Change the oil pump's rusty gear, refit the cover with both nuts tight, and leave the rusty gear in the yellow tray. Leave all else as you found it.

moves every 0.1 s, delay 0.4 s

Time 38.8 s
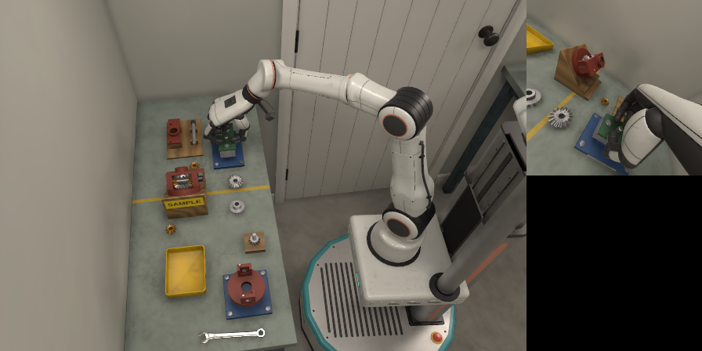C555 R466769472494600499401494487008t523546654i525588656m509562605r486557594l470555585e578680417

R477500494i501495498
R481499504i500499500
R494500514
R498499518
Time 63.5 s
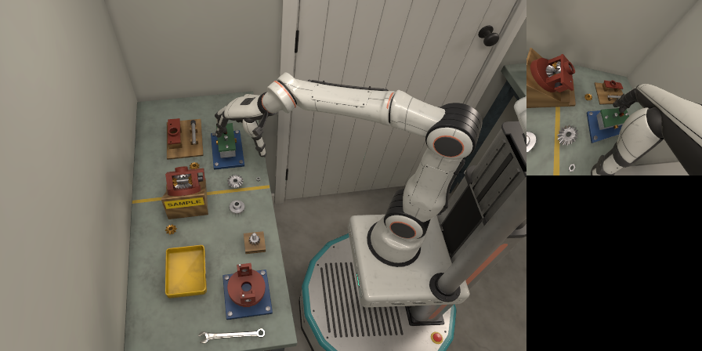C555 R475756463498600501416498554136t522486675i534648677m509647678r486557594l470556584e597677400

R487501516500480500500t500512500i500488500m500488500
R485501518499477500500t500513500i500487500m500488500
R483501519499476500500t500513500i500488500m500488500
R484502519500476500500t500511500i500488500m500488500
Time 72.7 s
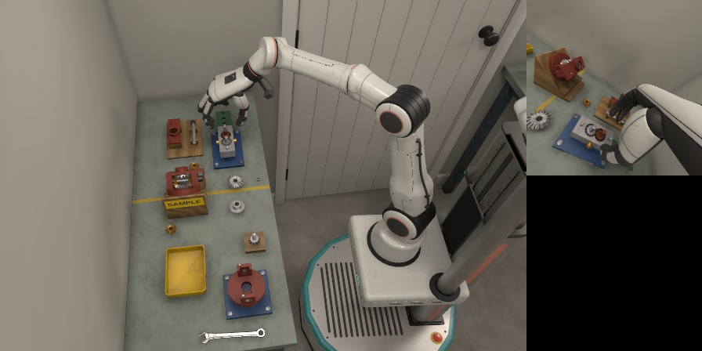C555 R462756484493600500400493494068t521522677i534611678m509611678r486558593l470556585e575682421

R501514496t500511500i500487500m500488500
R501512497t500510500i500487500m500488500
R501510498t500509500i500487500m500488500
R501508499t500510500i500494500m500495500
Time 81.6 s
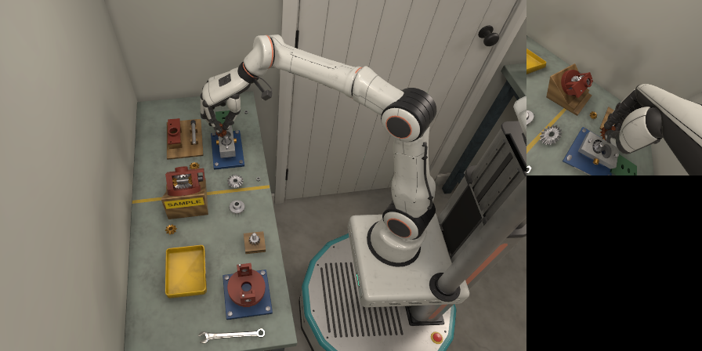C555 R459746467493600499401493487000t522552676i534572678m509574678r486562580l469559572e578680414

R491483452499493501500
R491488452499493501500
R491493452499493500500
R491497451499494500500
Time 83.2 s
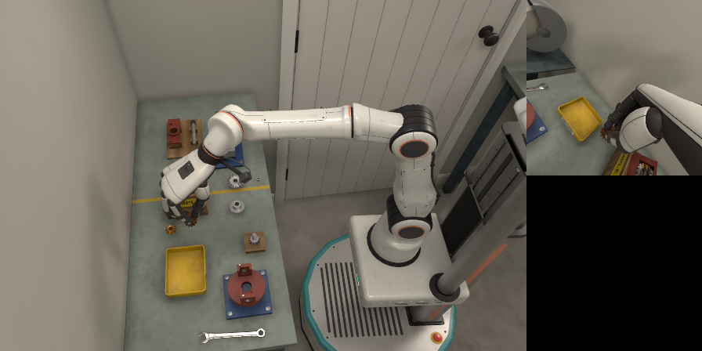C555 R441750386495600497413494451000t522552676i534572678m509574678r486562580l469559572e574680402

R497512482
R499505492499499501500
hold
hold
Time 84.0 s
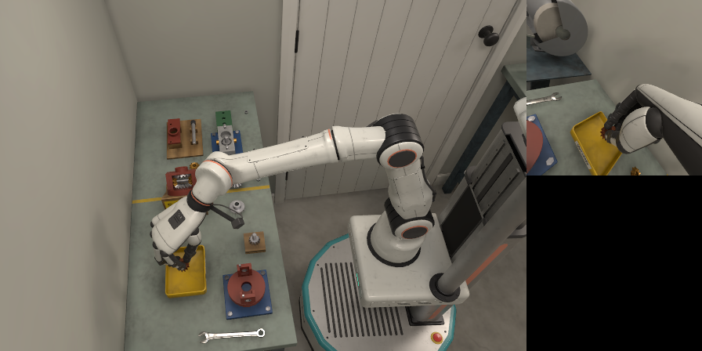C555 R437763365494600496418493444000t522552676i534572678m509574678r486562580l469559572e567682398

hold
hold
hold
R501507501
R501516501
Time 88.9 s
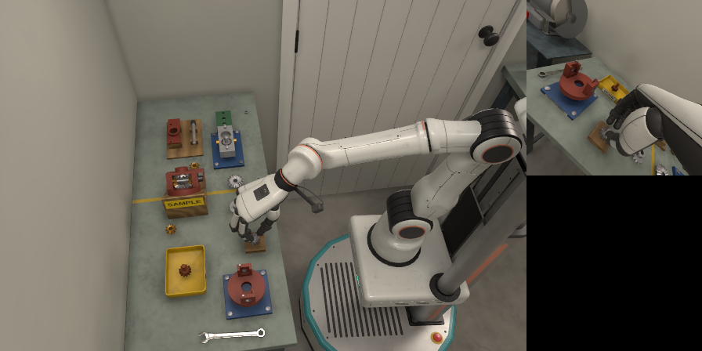C555 R486771389493600497405493468010t522552674i533584677m509585677r486557589l470556580e619680399

R500499500i500501501r500500503l500500502
Rt500500501i500499500m500498500
Rt500503501i500493500m500494500
hold
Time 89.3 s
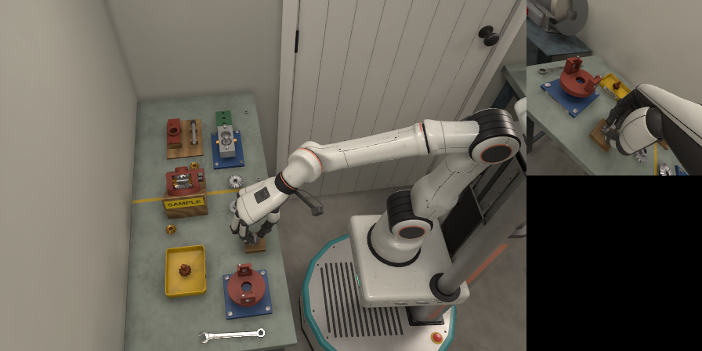C555 R486773389493600497405493468012t522551676i533584678m509584677r486557591l470556582e619679399

Rt500505500i500494500m500495500
Rt500505500i500493500m500494500
Rt500505500m500494500
Rt500503499i499498499m500499499r500500499
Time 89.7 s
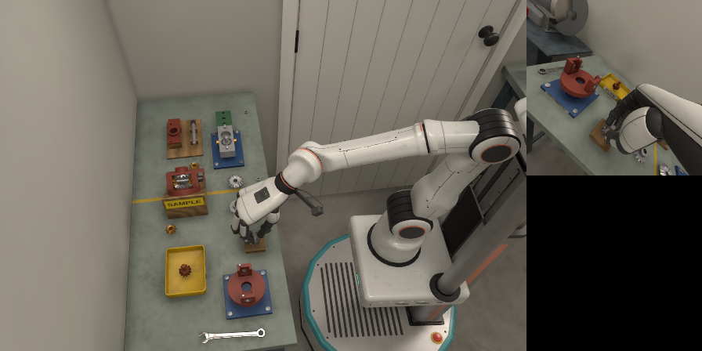C555 R486773389493600497405493468008t522551677i534580679m509580678r486557594l469556584e618679399

Rt500507497i499498498m500499498r500500496l501500497
Rl501501496
R500498500t500508498i499495498m500495498r500500496
R500497500r500500496l501501497
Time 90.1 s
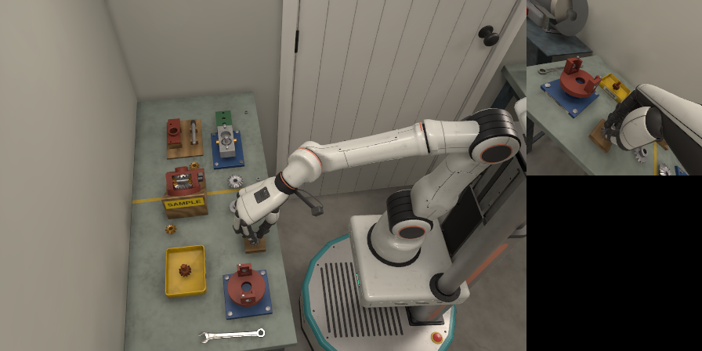C555 R486773389493600497405492468001t522553678i534575679m509576679r486557594l469556584e619679399

R500496500r500500496l500501497
R500495501r500501496l500501497
R500493501r500501496l500501497
R501490501
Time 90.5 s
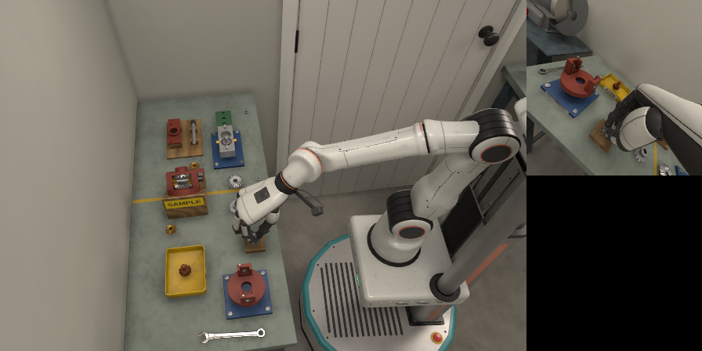C555 R486772389493600497405493468000t522555677i534576678m509577678r486557588l470557580e619679399

R501487500r499501497l500500498
R500487500
R500492500m499495498r499502498l500500499
R500497500500500499500
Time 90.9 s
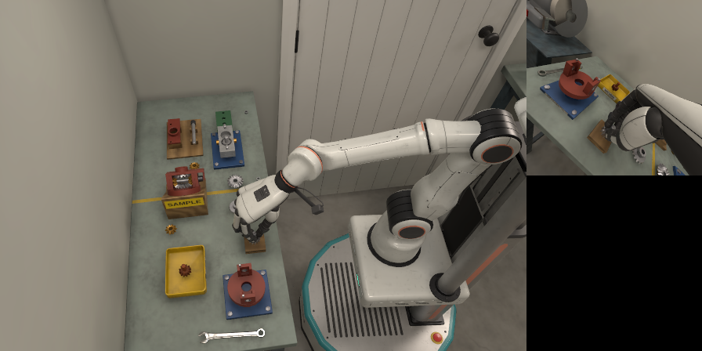C555 R486770389493600497405493468000t522555677i534575678m509577678r486558584l470558576e620680399

hold
hold
hold
hold
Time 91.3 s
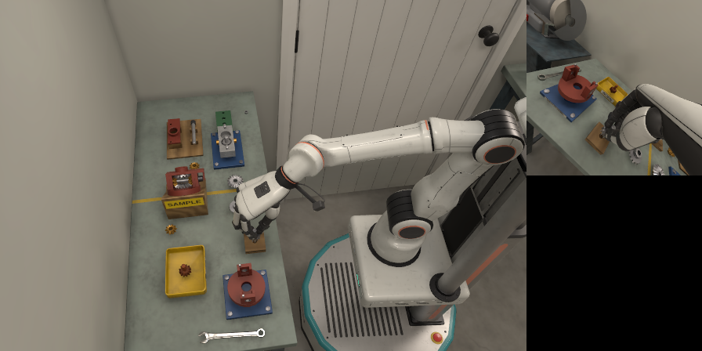C555 R486766389493600497405493468000t521555677i534575678m509576678r485560581l469558574e620680399

hold
R500500500
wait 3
R497493510
R495487520500501501500
R492481531499502500500
R490476539499502500500
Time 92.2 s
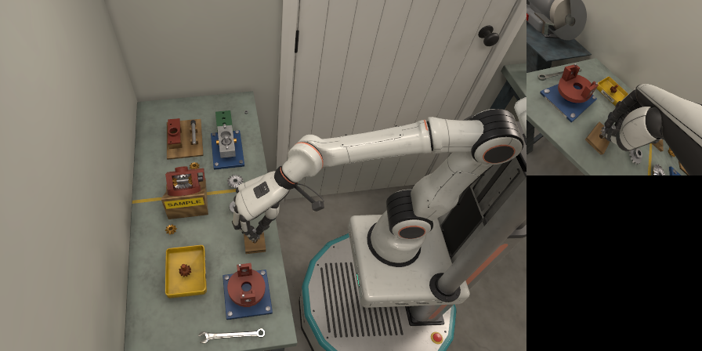C555 R486767389494600498405493468000t521555677i534575678m509576678r485560581l469558574e620680399

R489473543500502500500
R490473543500503500500
R489474544500503499500
R489476544500502499500
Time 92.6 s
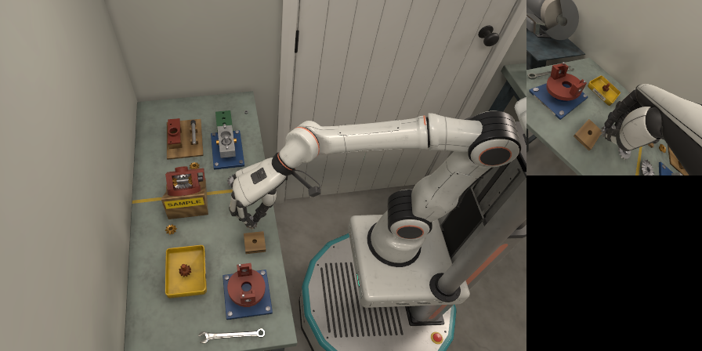C555 R483759401493600496405492470000t522555677i534575678m509576678r485560581l469558574e617679396

R488479545500503500500
R488484546500503500500
R488492548500503500500
R488497551500503500500
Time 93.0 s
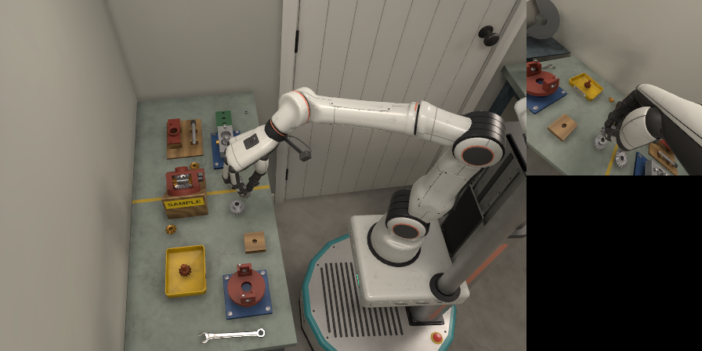C555 R478748420494600496404493474000t521555677i534575678m509576678r485560581l469558574e608678396

R488500549500503500500
R488500549500503500500
R488501549500503500500
R488501550500503500500
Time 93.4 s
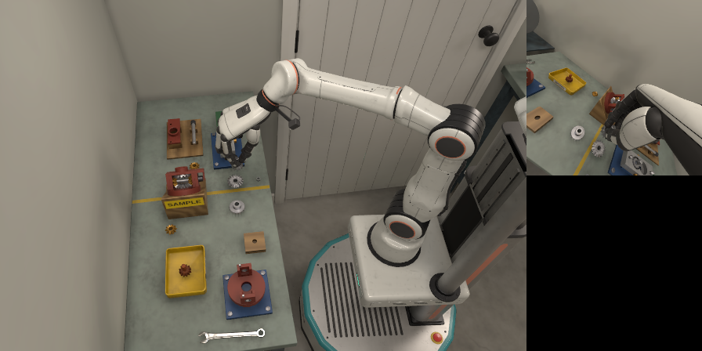C555 R473744441493600495403492478000t521555677i534575678m509576678r485560581l469558574e595677402

R488505549500503500500
R489510546501503501500
R490517541501503501500
R492521532
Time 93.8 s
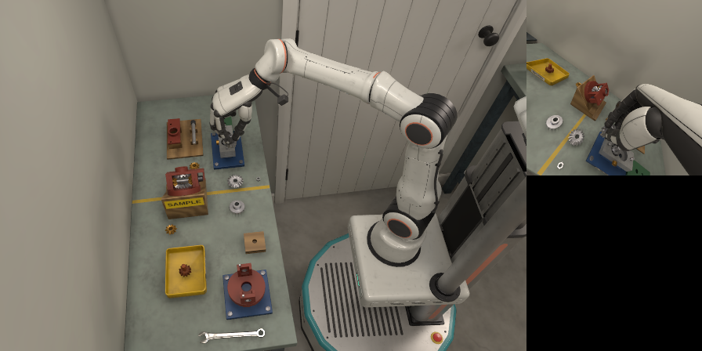C555 R467744463494600494402493482000t521555677i534575678m509576678r485560581l469558574e583679413

R496523518
R499519505
R501511499
hold
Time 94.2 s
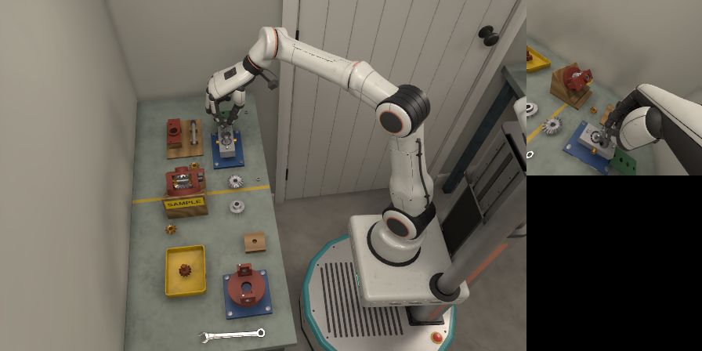C555 R463751481494600493401493485000t521555677i534575678m509576678r485560581l469558574e573683424

R501498498500501500500
hold
hold
hold
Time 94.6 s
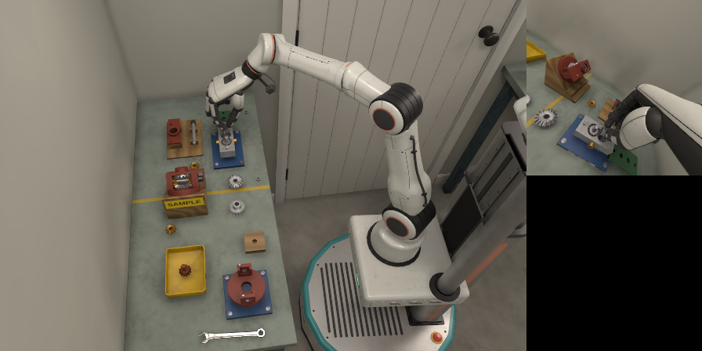C555 R462757483493600494401493486000t521555677i534575678m509576678r485560581l469558574e572684425

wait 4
R501501501495501499500
R501505503490501498500
R501508504492501499500
R501507502496501500500
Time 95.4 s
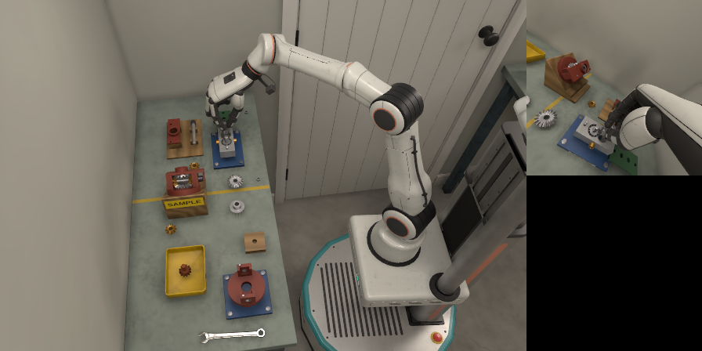C555 R462757483494600494401493486000t521555677i534575678m509576678r485560581l469558574e572684425

R501504499498500500500
R501504499
R500502501
R500500502501500500500
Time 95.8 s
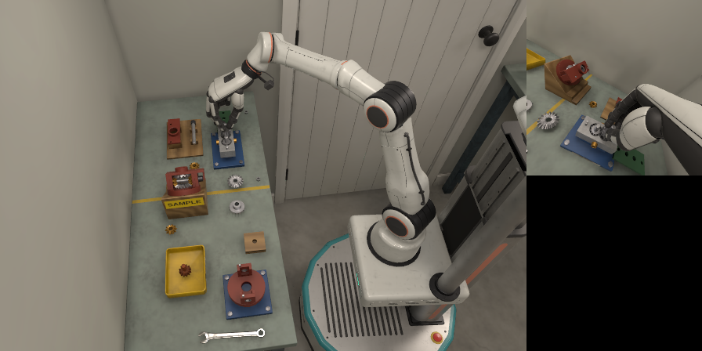C555 R462760484495598483401493489000t521555677i534575678m509576678r485560581l469558574e569686429

R501500500504500501500
R502500496508500501500
R502500493509500501500
R501500493509500501500
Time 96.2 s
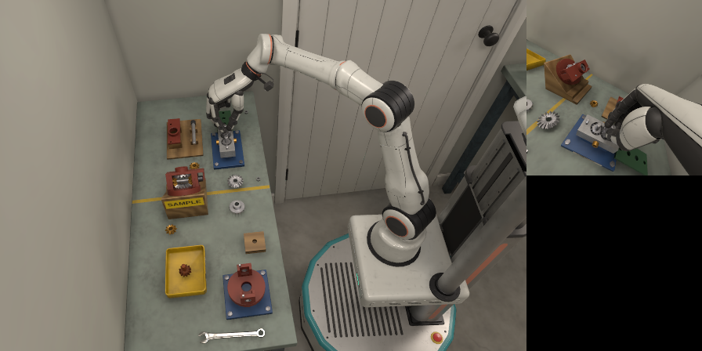C555 R462761484496598483401493488000t521555677i534575678m509576678r485560581l469558574e569687430

R501501496506500501500
hold
hold
hold
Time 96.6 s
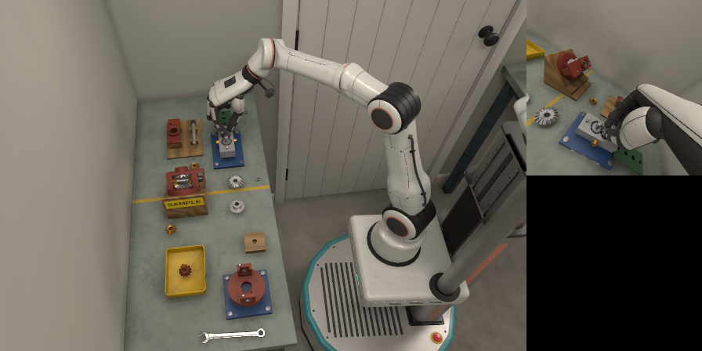C555 R462762483494600495401493488000t521555677i534575678m509576678r485560581l469558574e572684425

R501494499498500500500
R501488499497500499500
R501485500497500499500
R501486500497500500500
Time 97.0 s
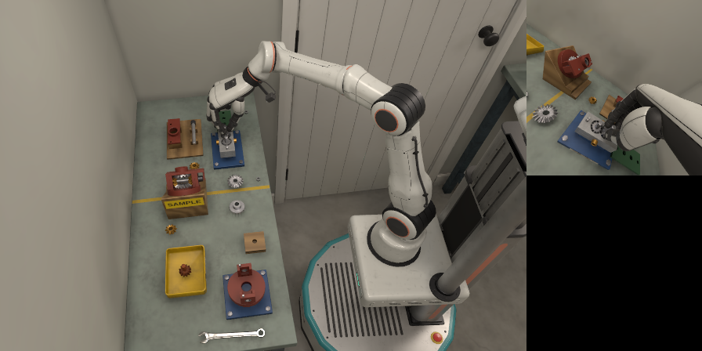C555 R462762483493600497401493487000t521555677i534575678m509576678r485560581l469558574e573683424

R501492500
R501497500499500500500
R501499499
hold
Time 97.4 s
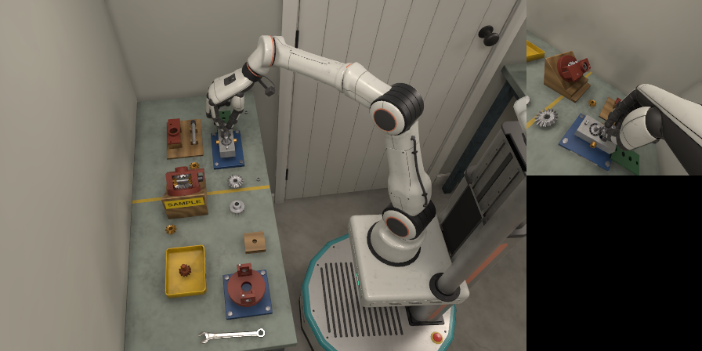C555 R463757483494600492401493488000t521555677i534575678m509576678r485560581l469558574e572684425

R501499500
R500503502498499500500
R499507504495499500500
R499508503495499500500
R500507501
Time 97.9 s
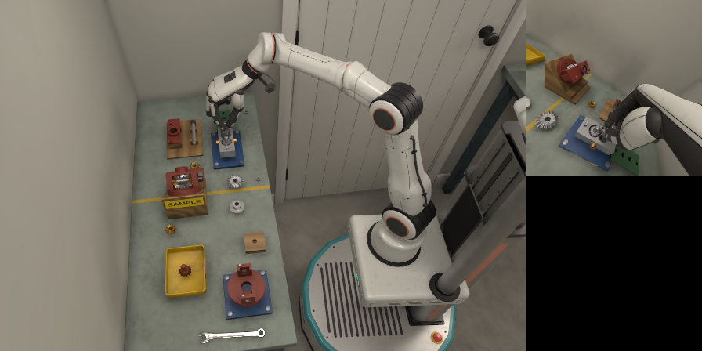C555 R463756482494599491401493488000t521555677i534575678m509576678r485560581l469558574e572684425

R501505499499500500500
R501504499
R501502501
R500501502501500501500
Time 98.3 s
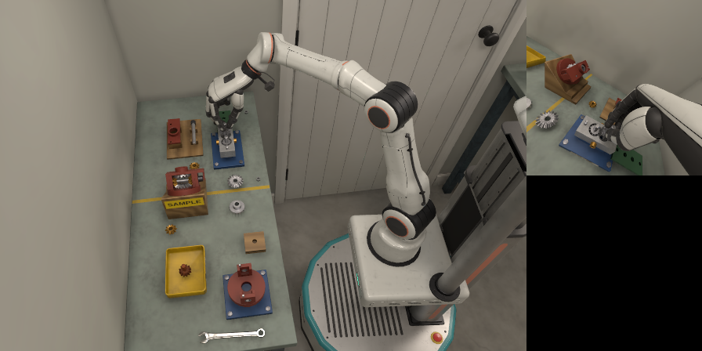C555 R462760484495599486401493487000t521555677i534575678m509576678r485560581l469558574e569686429

R501500500504500501500
R502500496507500501500
R501500494509500501500
R501501494509500501500
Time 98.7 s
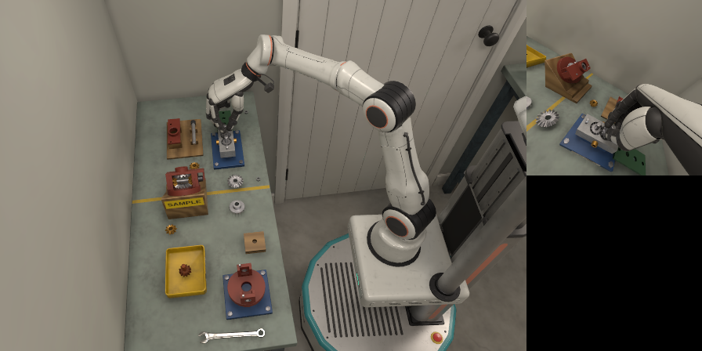C555 R462762484495599485401493487000t521555677i534575678m509576678r485560581l469558574e569686429

R501500496506500501500
hold
hold
hold
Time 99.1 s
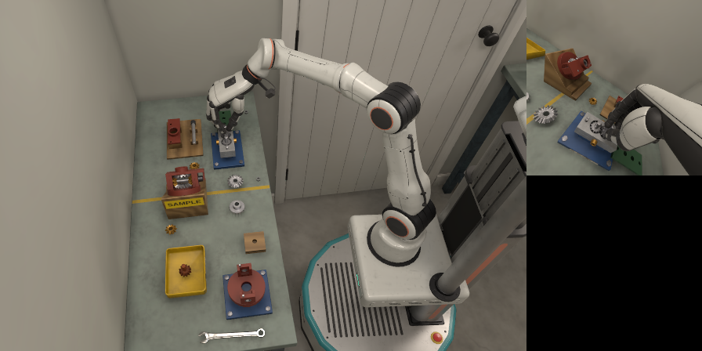C555 R462763483493600496401493486000t521555677i534575678m509576678r485560581l469558574e572684424

R501501499
R501502499
R501503499
R501504499
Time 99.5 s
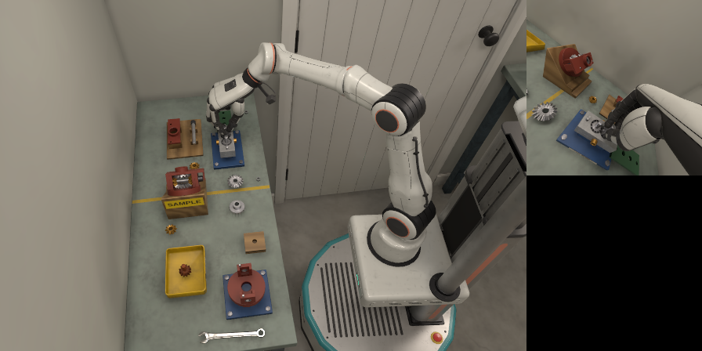C555 R462763483493600499401493486000t521555677i534575678m509576678r485560581l469558574e573683423

R501504499
R501503499
R501502499
R501501500
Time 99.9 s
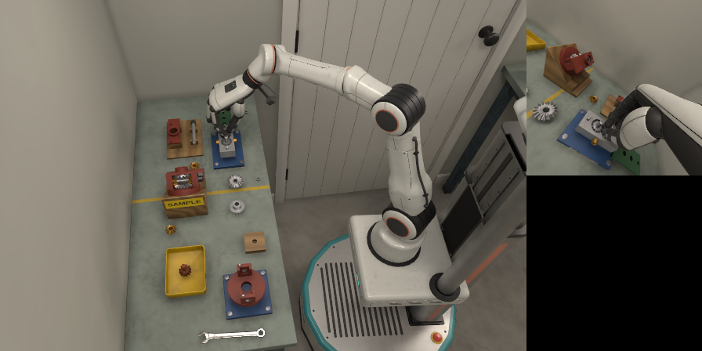C555 R462764483493600499401493486000t521555677i534575678m509576678r485560581l469558574e573683423

R501500500
hold
hold
Rt500503498i500499499m500500499r500500501
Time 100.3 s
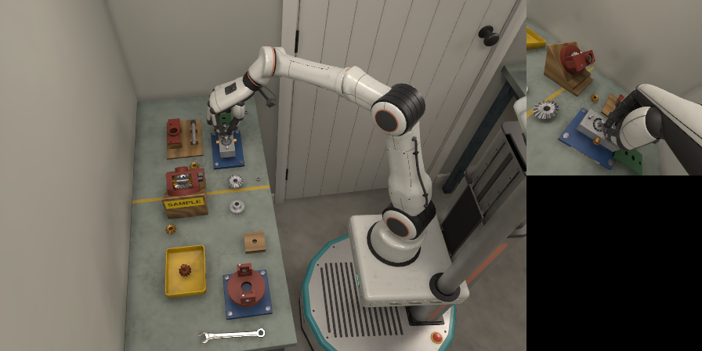C555 R462766483493600499401493486000t521555677i534575678m509576678r485560581l469558574e573683424

Rt500488501i502514502m501515501r500500504l501499502
Rt500474501i502534502m501534503r500499505l501497507
R500500499t500469501i500528501m500525500r500498510l500498505
Rt500473499i497514498m499518498l500499503
R501498499t500488499i498508498m500508498r500498505l501500502
R501491500r500499502l501500502
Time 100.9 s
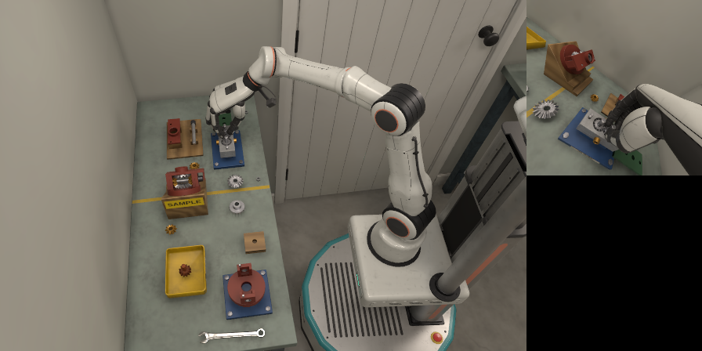C555 R462766483493600499401493486026t521545677i536592680m509593680r486559585l469557577e573683424

R501485501l501500502
R499485509499500499500m500501500l501500503
R497490519498500498500
R495502532497501497500
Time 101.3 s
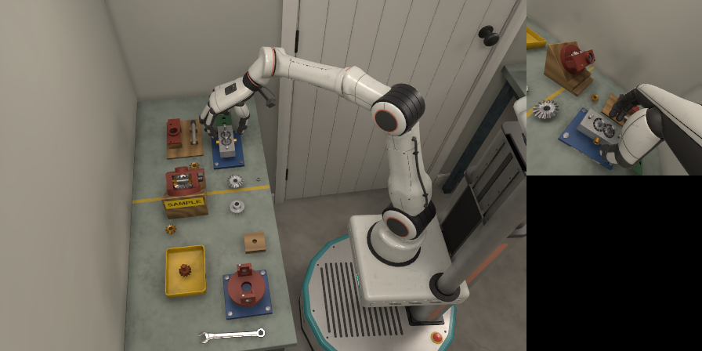C555 R462765483493600499401493486070t521520677i534611678m509612678r486557593l469556582e573683423

R493511541495501496500
R493515543495500496500
R494514540496500497500
R495510529497501498500
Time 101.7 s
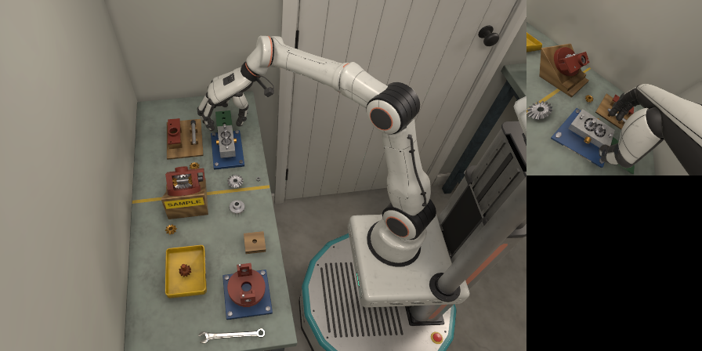C555 R461761491495600497401495487071t521520677i534612678m509612678r486557594l470556584e568687430

R497506519
R499502509
R501499502501500500500
R501498499
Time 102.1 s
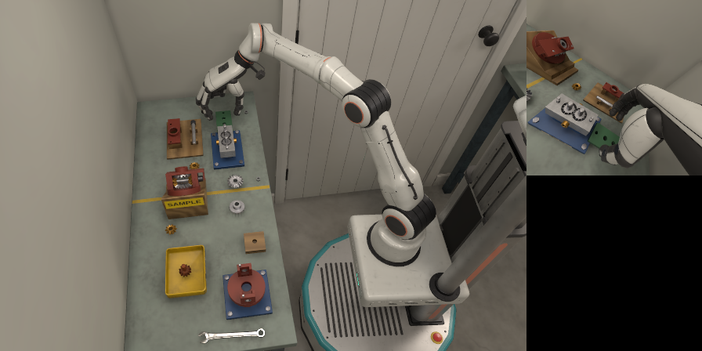C555 R458767507501599489401500487071t521520677i534612678m509612678r486557594l470556584e558700445

hold
R500500499
R501508499
R501518500500501500500
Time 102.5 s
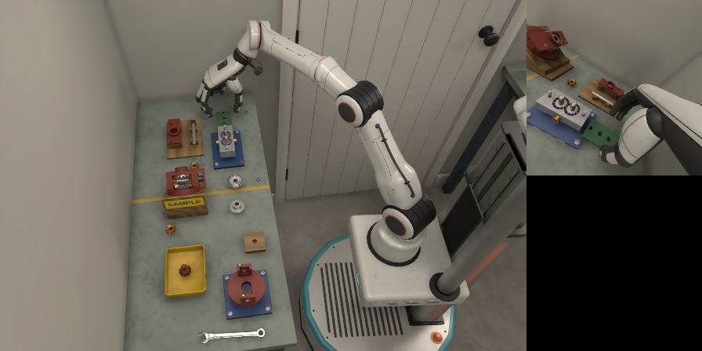C555 R458768510502599489401500487071t521520677i534612678m509612678r486557594l470556584e557702447

R501525500
R501525500
R502519500
R502512500
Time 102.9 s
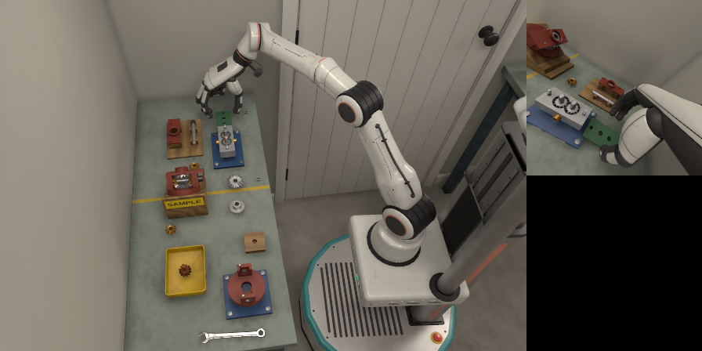C555 R458772510502599489401500488071t521520677i534612678m509612678r486557594l470556584e556702448

R501505499
R501501499501500500500
hold
hold
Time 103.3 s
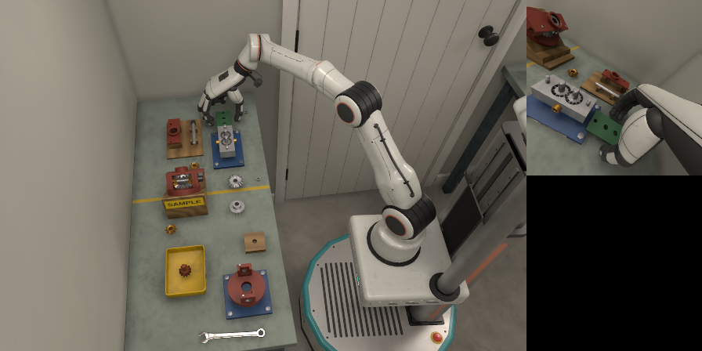C555 R458781510502599489401500488071t521520677i534612678m509612678r486557594l470556584e556703448

Rt500503500i500497500m500497500
Rt500506500i500495500m500495500
Ri500495500m500495500
Rt500504500i500495500m500495500
Rt500504500i500495500m500495500
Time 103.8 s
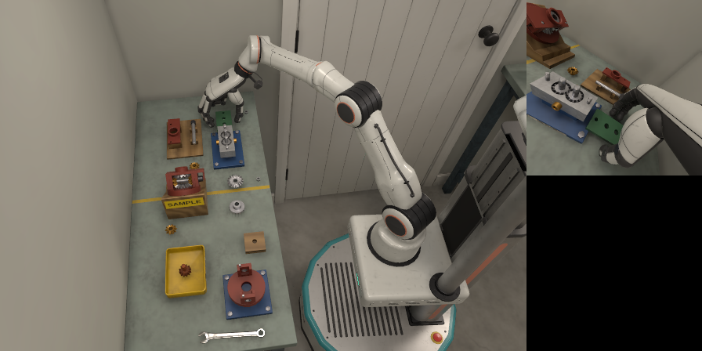C555 R458782510502599490401500488071t521520677i534612678m509612678r486557594l470556584e556703448

Rt500504500i500495500m500495500
Rt500504500i500495500m500495500
Rt500501500i500499500m499500500
Rt500510498i499496499m500497499r500501498l500500499
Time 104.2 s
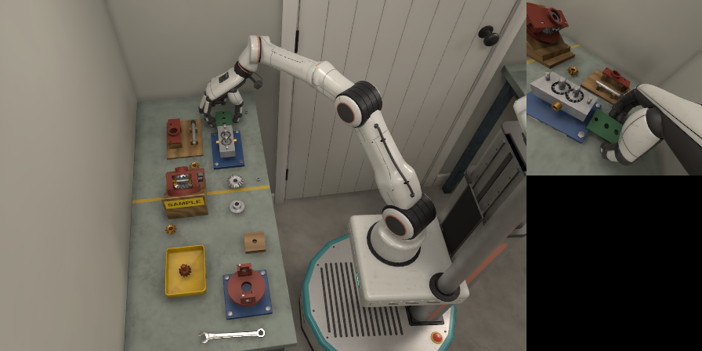C555 R458782510502599490401500488058t522526677i534605678m509605678r486557594l470556584e556703448

Rt501520496i499492498m500492497r500500496l501500496
Rt502525494i499488497m500489496r500500496
Rr500500496l501501496
Rt502525495i499487498m499487497r500500496l501501496
R500497499t502524495r500501496
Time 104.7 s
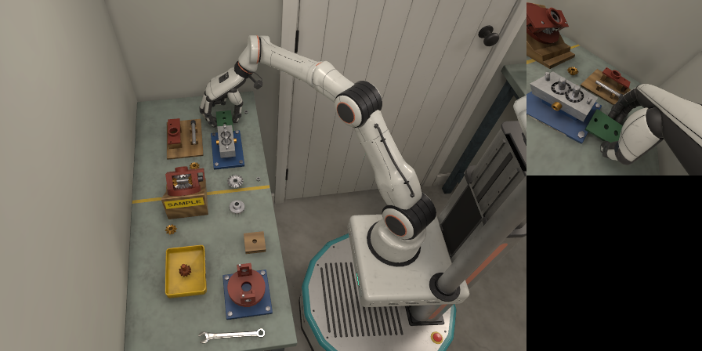C555 R458782510502599490401500488052t521529676i533602678m509603678r486557592l470556584e556703448

R501495499r500501496l500501497
R501494499r500501496l500501497
R501491499
R501489498m500488496r500501497l500501497
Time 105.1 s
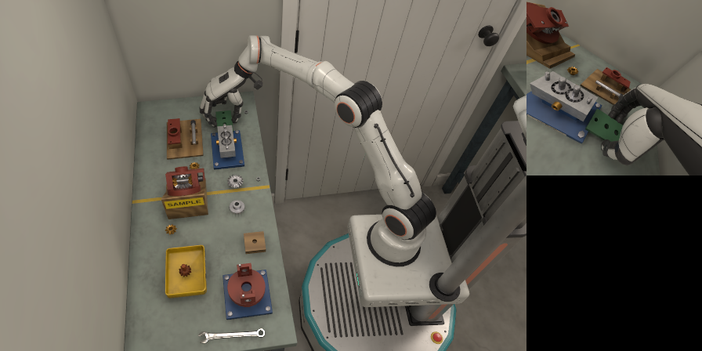C555 R458782510502599490401500488050t521530676i534601678m509602678r486557587l470557578e556703448

R501486499
R501485499r499502498l500501498
R501489499
hold
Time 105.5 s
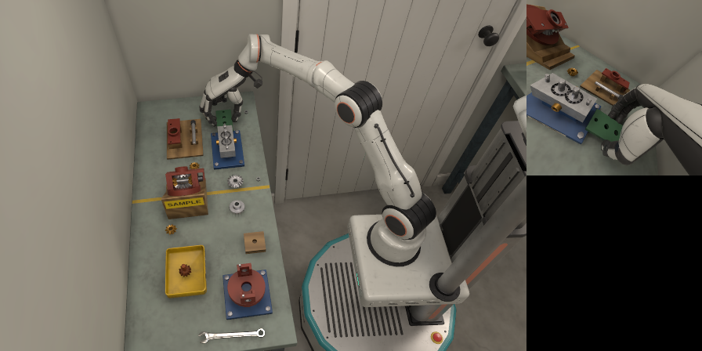C555 R458780510502599490401500488050t521530676i534601678m509602678r486558583l470558575e556703448

Ri498487497r500502499
hold
R501496499
R501488499
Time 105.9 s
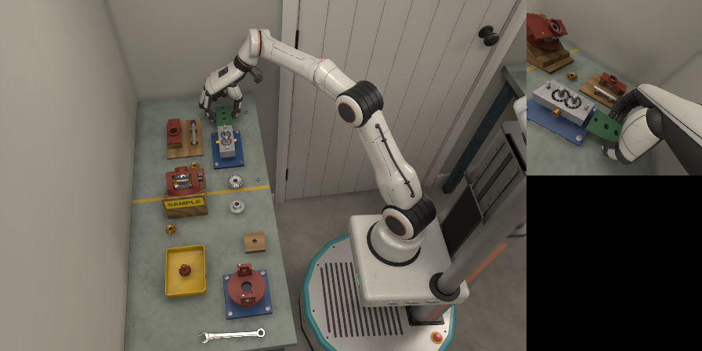C555 R458775510502599490401500488050t521530676i534601678m509602678r486559580l469559572e557702448

R501477499
R501465497
R502459493
R503465478502500501500
